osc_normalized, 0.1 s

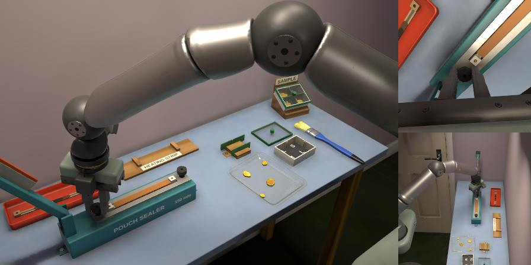R 547 444 81, 5 3 -100, -71 -70 -6, 22. Camera -42 614 685, 66 -48 -58, -58 -81 1

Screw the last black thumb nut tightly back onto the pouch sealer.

[0.000, 0.000, 0.000, 0.019, 0.018, -0.346, 0.80]
